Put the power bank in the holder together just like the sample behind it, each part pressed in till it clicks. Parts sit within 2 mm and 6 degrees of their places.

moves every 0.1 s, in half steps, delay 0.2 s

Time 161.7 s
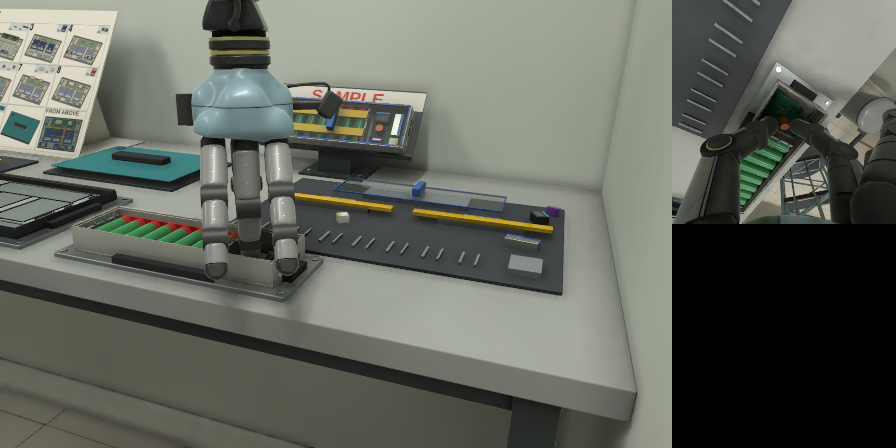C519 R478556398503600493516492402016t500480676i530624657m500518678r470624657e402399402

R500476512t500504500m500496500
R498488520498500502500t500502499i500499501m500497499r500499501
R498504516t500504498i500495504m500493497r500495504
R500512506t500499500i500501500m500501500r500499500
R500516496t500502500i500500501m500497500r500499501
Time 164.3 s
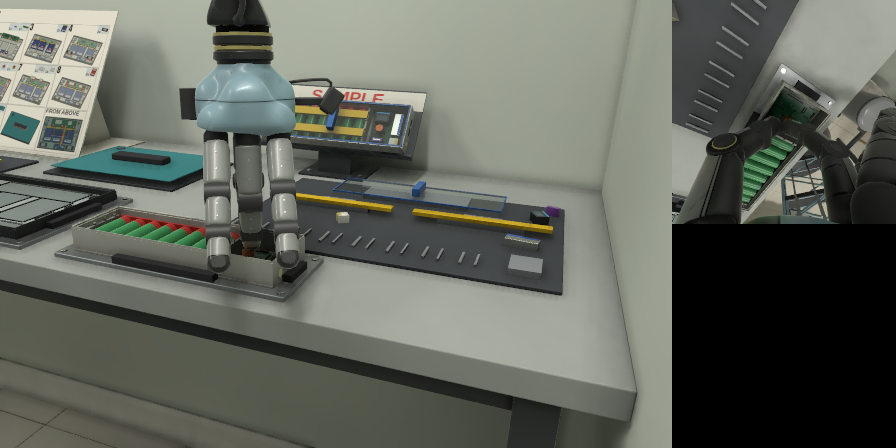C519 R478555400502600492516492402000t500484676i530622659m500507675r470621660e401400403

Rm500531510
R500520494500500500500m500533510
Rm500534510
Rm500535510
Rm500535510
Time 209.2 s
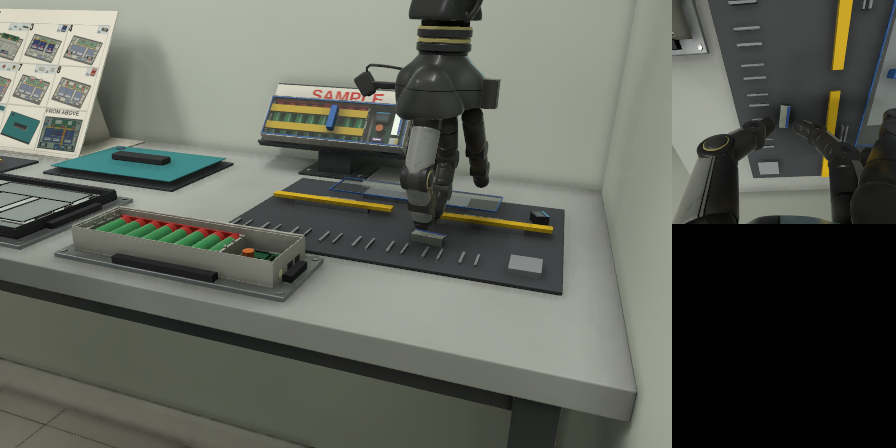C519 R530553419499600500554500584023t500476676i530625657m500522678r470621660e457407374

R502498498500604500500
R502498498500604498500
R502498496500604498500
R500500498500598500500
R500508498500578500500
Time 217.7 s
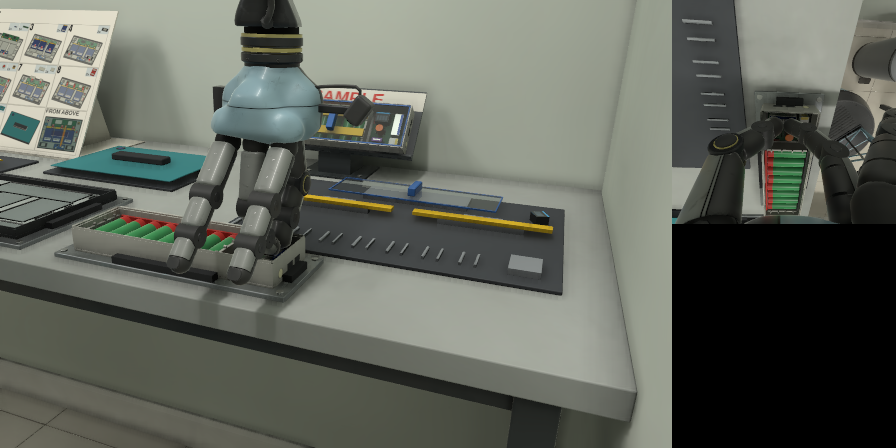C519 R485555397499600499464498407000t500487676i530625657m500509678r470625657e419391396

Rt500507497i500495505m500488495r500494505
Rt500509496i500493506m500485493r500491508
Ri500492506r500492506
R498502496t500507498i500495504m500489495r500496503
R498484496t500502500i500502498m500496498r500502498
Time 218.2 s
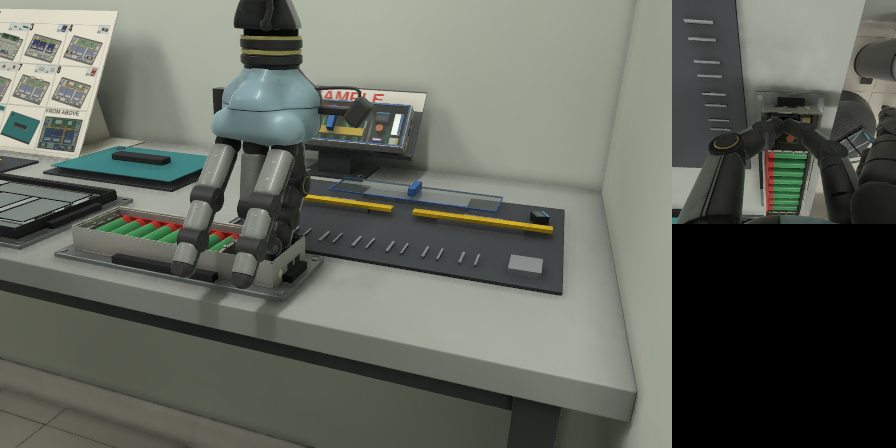C519 R485556398500600499465499406000t500488675i530620661m500507677r470620661e419392395

R512466504498484500500t500497501i500508494m500504501r500508493
R536452517498458500500t500496501i500509493m500507501r500509493
R563460531500428500500
R583476538500406500500
R593486542500394500500
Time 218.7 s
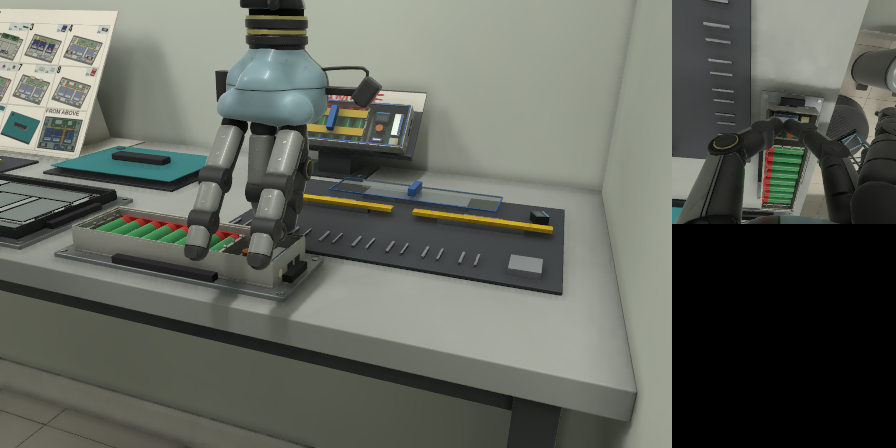C519 R487551398500600499471499404000t500487675i530621660m500509678r470620660e417390393

R595492546500390502500t500499500
R595492546502392502500
R593494544502394500500
R593496544502394500500
R589500544502394500500
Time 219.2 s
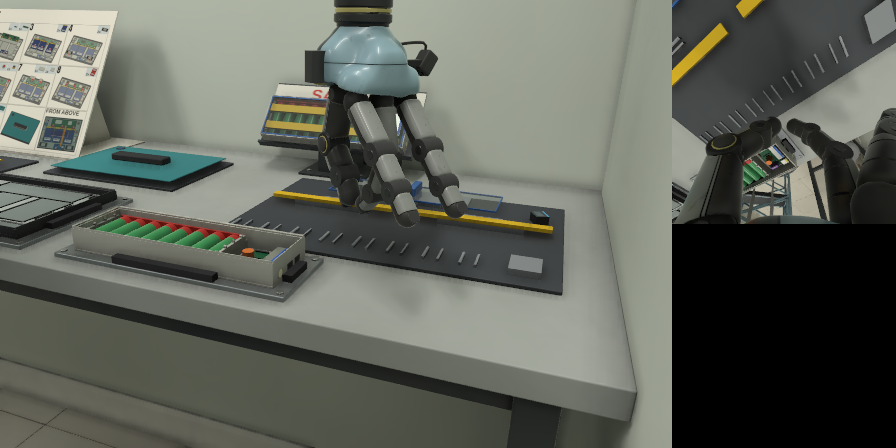C519 R510546410500600498561499421007t500484676i530624658m500514678r470625657e431395390

R591504542502396500500
R591504542502396500500
R591506544502396500500
R589510544502398500500
R587512542502400500500
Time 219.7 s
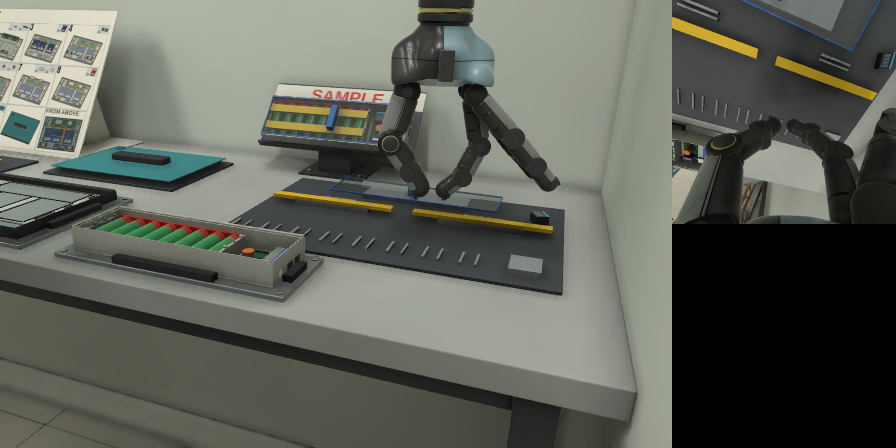C519 R533546421500600499600500501007t500484676i530623658m500514678r470625657e449405385

R585514542500400500500
R585516542500400500500
R585518540500402500500
R583516540502404500500
R573518537502414500500
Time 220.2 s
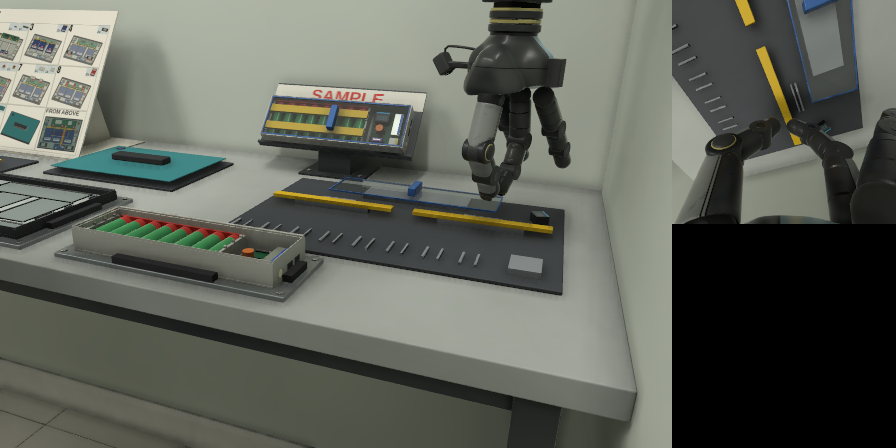C519 R555548432499600499562501578007t500484676i530623658m500514678r470625657e467423382

R559522529502432498500
R536522517500456498500
R516512508
hold
R500498500502500498500
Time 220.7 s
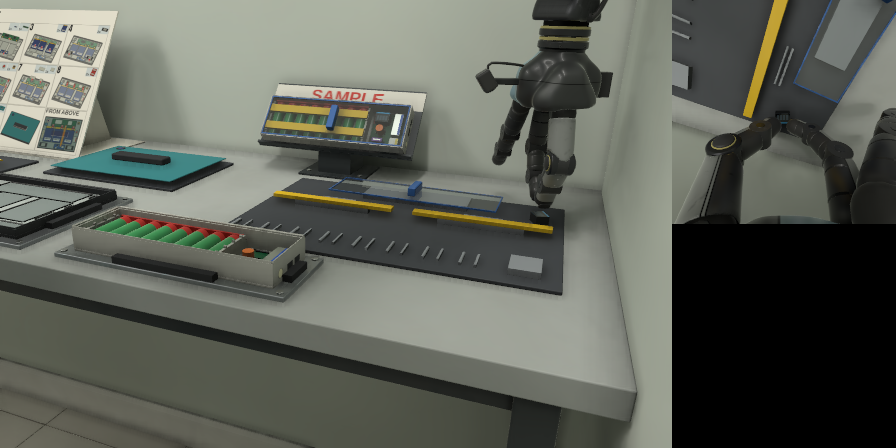C519 R571553439499600499501501600007t500484676i530623658m500514678r470625657e480443382

hold
hold
hold
R498512498
R496522498
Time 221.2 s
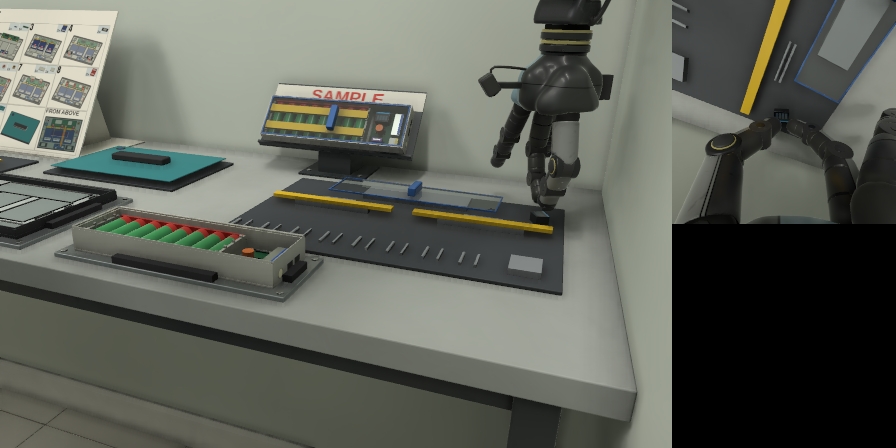C519 R572554440500600500499500600007t500484676i530623658m500514678r470625657e480444382

R496520498
hold
hold
hold
R500502500t500502500m500498500
Rt500505500m500495500
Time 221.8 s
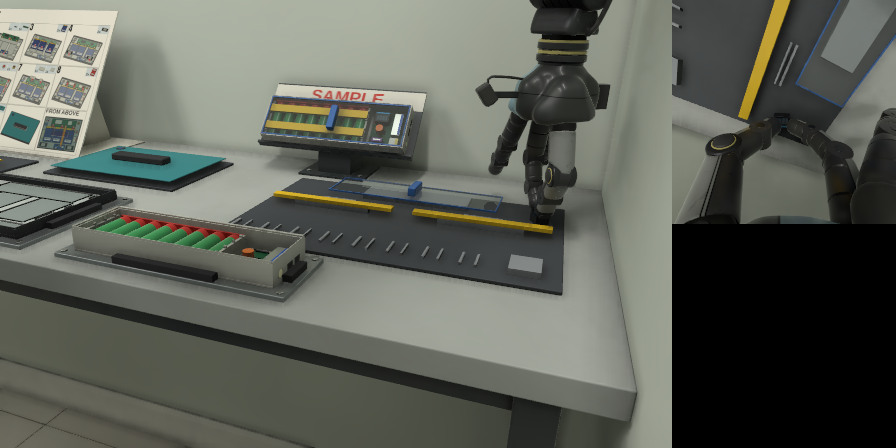C519 R571557439500600500499500600007t500484676i530623658m500514678r470625657e480444382

Rm500495500
Rt500505500m500495500
Rt500501499i500501499m500497499r500499501
Rt500502499i500499501m500496498r500497503
Ri500497502r500496504
R500498498i500497503r500495504
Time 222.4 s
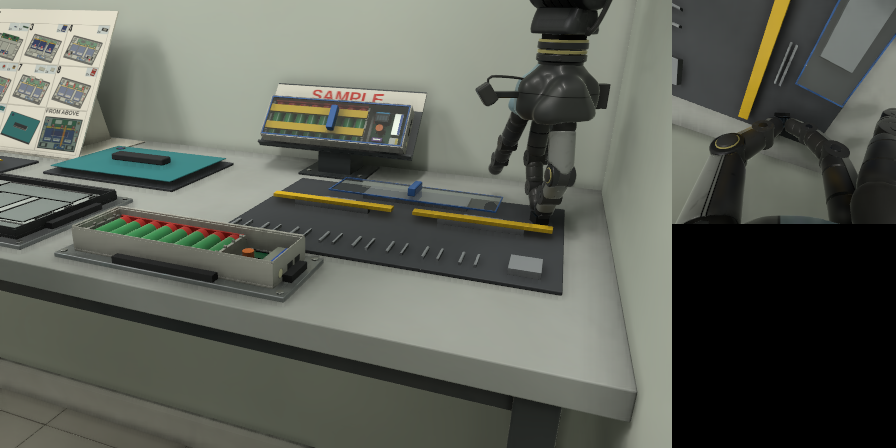C519 R571556439500600500499500600001t500487677i530623658m500511679r470625657e480444382

R500492500i500497502r500496503
R494482496500498500500i500495504
R482470494500494500500
R460464483500484500500i500495504r500503497
R429468471500474502500
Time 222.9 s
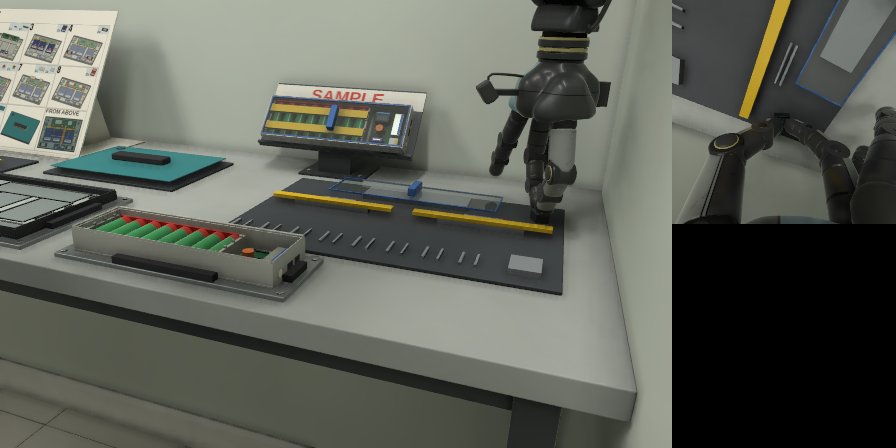C519 R571555439500600500499500600001t500486676i530618662m500511678r470615665e480443382

R403472462500464502500
R389474458500460502500
R383472454500458502500
R381474454500456502500
R381478452500456502500
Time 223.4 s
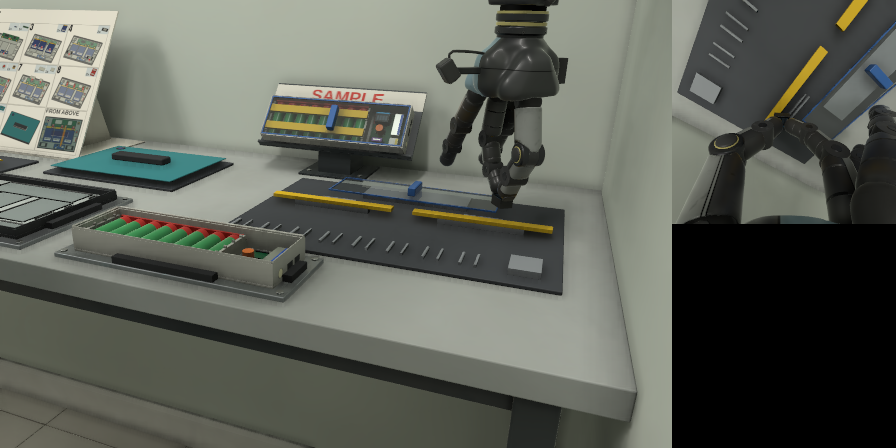C519 R553548432500600500475500597001t500486676i530613666m500511678r470612667e470422373

R379482454500456502500
R379486454500456504500
R379488452498456504500
R379494452498456504500
R379498454498454502500
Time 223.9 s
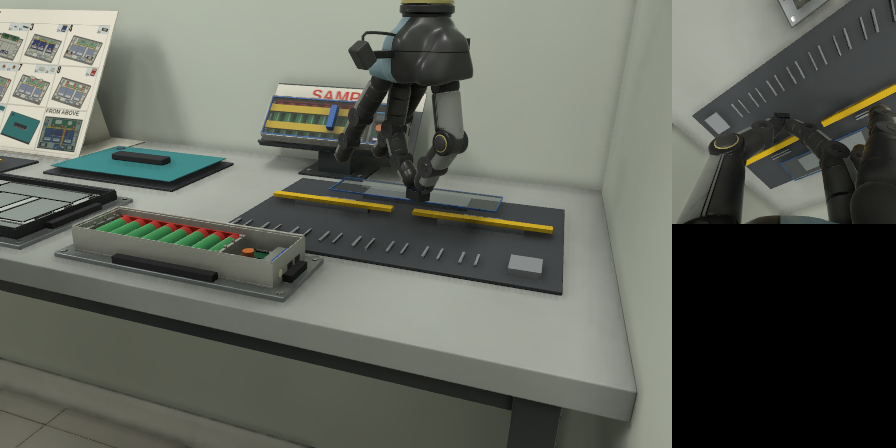C519 R523543421500600501441500581001t500486676i530613666m500511678r470612667e455401360

R379500454500454502500
R379502454500456502500
R389510456500460504500
R411528466498468504500
R440544477498476502500
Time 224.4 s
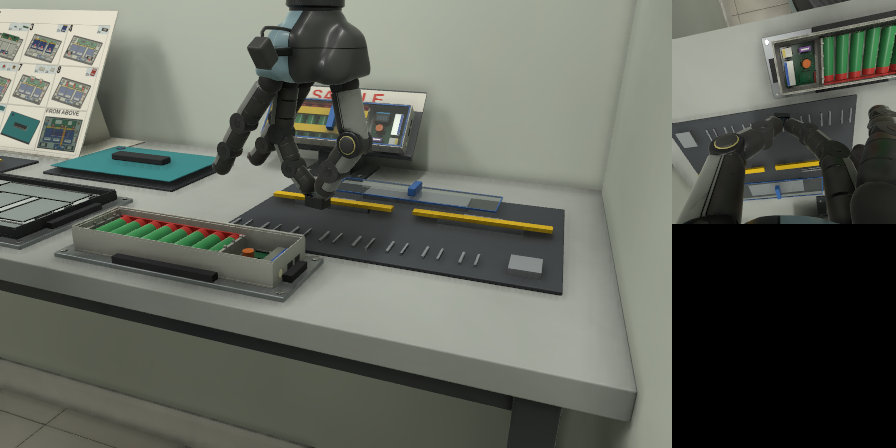C519 R496542410500600500416500555001t500486676i530613666m500511678r470612667e439388351

R470552489
R488542496500496502500
R498524500
hold
hold
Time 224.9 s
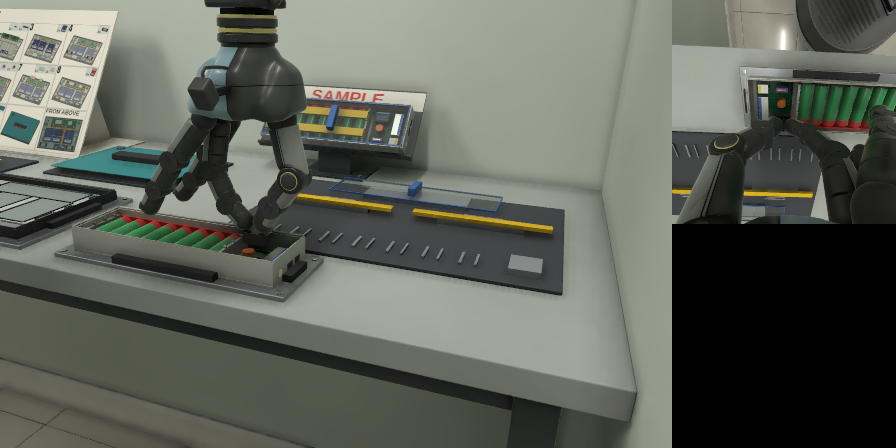C519 R479552403499600499407500536001t500486676i530613666m500511678r470612667e439388351

hold
hold
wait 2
R504504498
R504508498500500502500
R504506498
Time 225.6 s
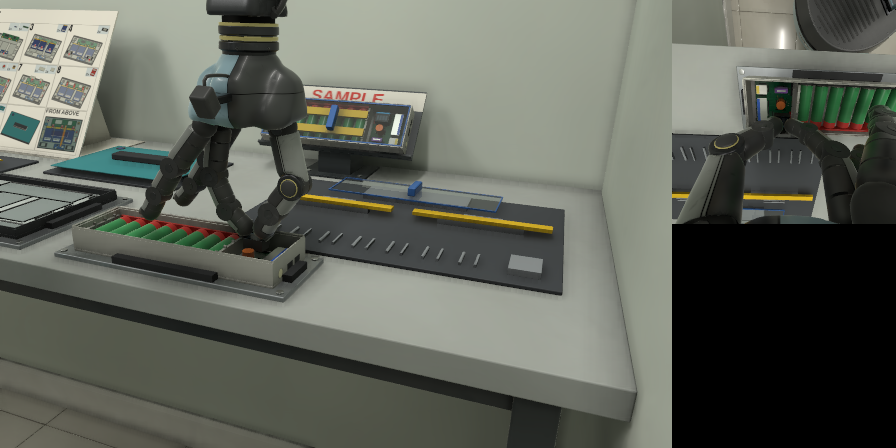C519 R479553403499600499407499536001t500486676i530613666m500511678r470612667e439388351

hold
hold
R500500500
hold
hold
hold
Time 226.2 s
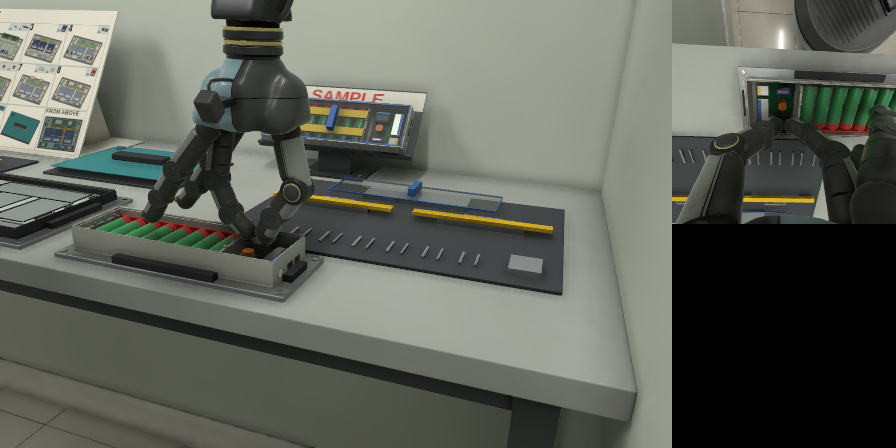C519 R479554403498600499407498536001t500486676i530613666m500511678r470612667e441389351

R500502500500498500500
R500504500
R498508500
R498510500
R500512500
R500514500
hold
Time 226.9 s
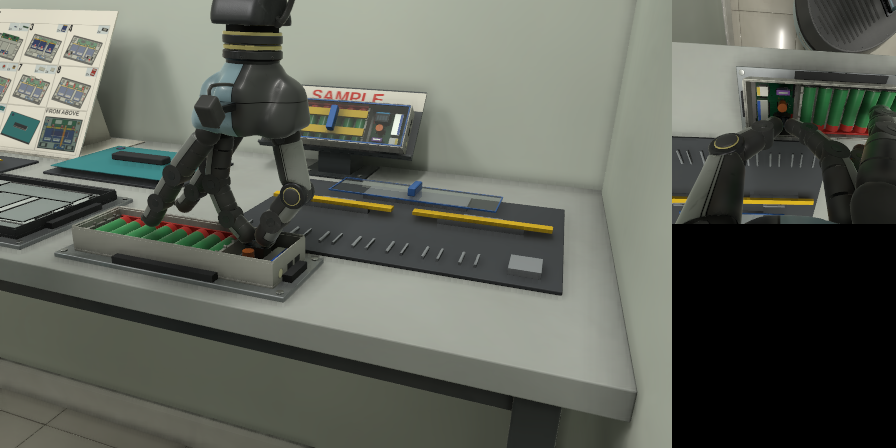C519 R479555403498600499406499535001t500486676i530613666m500511678r470612667e442390351

hold
hold
R500492500t500503499i500501499r500505496
R500472504500506500500t500501499i500503497m500499499
R508456520500534502500t500497499i500508494m500503499r500512490
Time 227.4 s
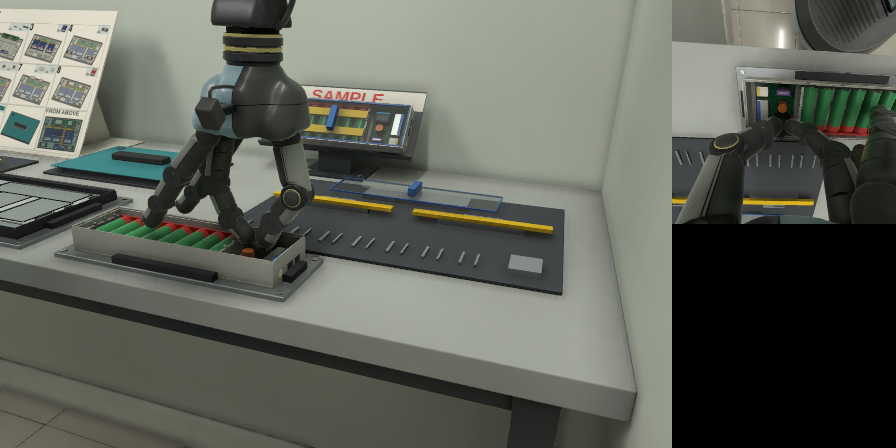C519 R479555403498600500406498535001t500486676i530613666m500511678r470612667e442390351

R519454540502564502500t500494500i500510492m500507501r500511491
R527468555504590504500t500494500i500508493m500507501
R527480561504600504500i500503497r500508493
R527488561506604502500i500504496r500505496
R527494561506602500500
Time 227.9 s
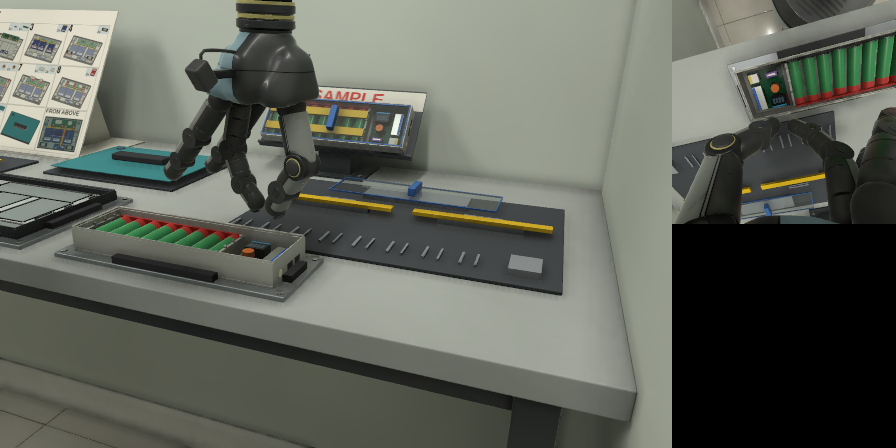C519 R482547410497600502426496567009t500483676i530622660m500515678r470620661e437387353

R527498559506600500500
R525500558506598500500
R521502552506582498500
R515500538504562498500
R508500520502534498500
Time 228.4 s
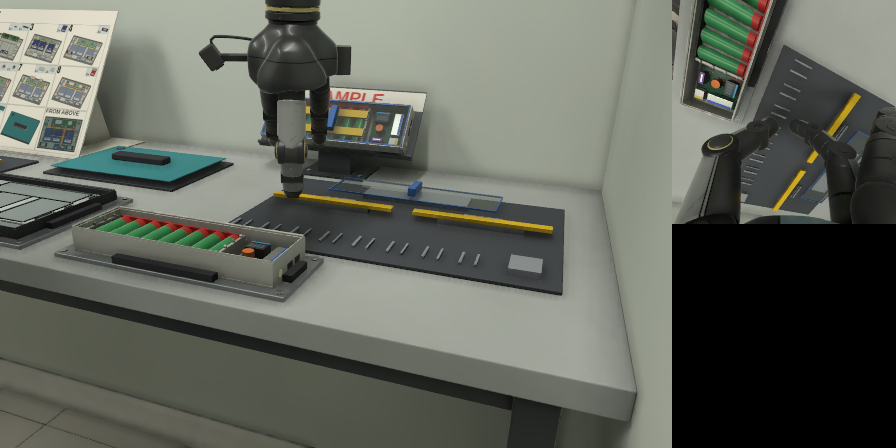C519 R488545424499600508497492600013t500481676i530621660m500517678r470625657e436389366

R504500508502514498500
hold
hold
hold
Rt500498501m500502501
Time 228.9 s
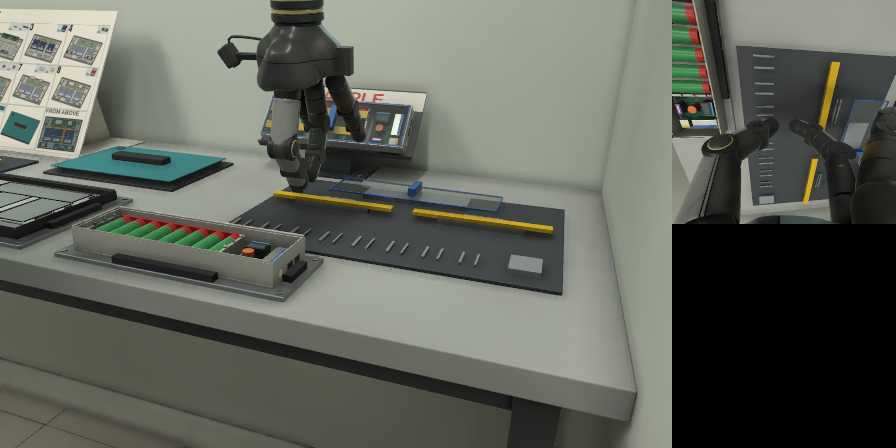C519 R491546431504599510535489593013t500481676i530621660m500517678r470625657e434389372

Rt500483506m500516505
Rt500457508m500542507
Rt500438502m500561501
Rt500442494i500503497m500555494
Rt500463492
